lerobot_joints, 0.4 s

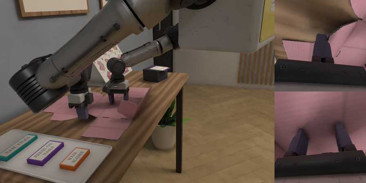R joints 58 19 -89 75 62 -74 -55, 530 -75 795, 0 0 -100, 91 42 0, 60. L joints 49 31 -74 88 56 -83 79, 508 153 821, 0 0 -100, 40 -92 0, 0. Torso joints 406. Base. Camera -195 646 1207, 61 -72 -34, -78 -63 -5
{"right_j1.pos": 58.1, "right_j2.pos": 19.2, "right_j3.pos": -89.0, "right_j4.pos": 75.3, "right_j5.pos": 62.5, "right_j6.pos": -73.8, "right_j7.pos": -55.0, "right_grip.pos": 63, "left_j1.pos": 49.2, "left_j2.pos": 30.7, "left_j3.pos": -73.7, "left_j4.pos": 88.4, "left_j5.pos": 55.9, "left_j6.pos": -82.9, "left_j7.pos": 78.5, "left_grip.pos": 0, "t1.pos": 406.4, "forward.pos": 0.0, "left.pos": 0.0, "turn_left.pos": 0.0}

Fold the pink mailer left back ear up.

{"right_j1.pos": 57.5, "right_j2.pos": 19.1, "right_j3.pos": -89.4, "right_j4.pos": 75.2, "right_j5.pos": 62.1, "right_j6.pos": -73.2, "right_j7.pos": -54.9, "right_grip.pos": 63, "left_j1.pos": 52.2, "left_j2.pos": 25.6, "left_j3.pos": -73.4, "left_j4.pos": 86.0, "left_j5.pos": 56.7, "left_j6.pos": -86.1, "left_j7.pos": 80.4, "left_grip.pos": 0, "t1.pos": 405.6, "forward.pos": 0.1, "left.pos": 0.0, "turn_left.pos": 0.0}
